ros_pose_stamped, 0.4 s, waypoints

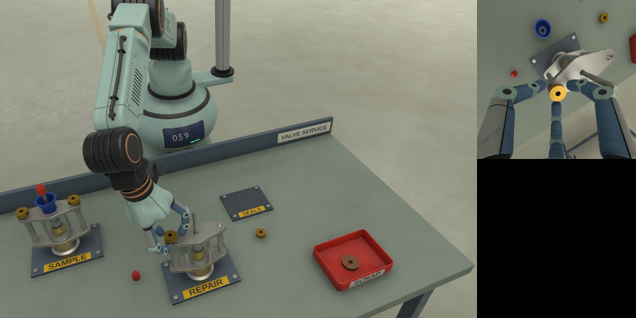R 600 -178 965, 1 25 -97, 86 49 14, 39, tips 0 -28 146, 24 13 147, -24 14 146. Base. Camera 1126 -243 1566, -73 31 -61, 40 92 0
pose: {position: {x: 0.5997, y: -0.1780, z: 0.9653}, orientation: {x: -0.490, y: -0.862, z: -0.115, w: 0.057}}
gripper: {position: 0.0392}
thumb: {thumb_x: 0.0000, thumb_y: -0.0279, thumb_z: 0.1461}
index: {index_x: 0.0236, index_y: 0.0134, index_z: 0.1465}
middle: {middle_x: -0.0242, middle_y: 0.0136, middle_z: 0.1464}
base: {forward: 0.0000, left: 0.0000, turn_left: 0.000}

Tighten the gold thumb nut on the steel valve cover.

pose: {position: {x: 0.5992, y: -0.1770, z: 0.9655}, orientation: {x: -0.050, y: -0.990, z: -0.131, w: 0.000}}
gripper: {position: 0.0329}
thumb: {thumb_x: 0.0000, thumb_y: -0.0249, thumb_z: 0.1461}
index: {index_x: 0.0213, index_y: 0.0123, index_z: 0.1465}
middle: {middle_x: -0.0218, middle_y: 0.0125, middle_z: 0.1465}
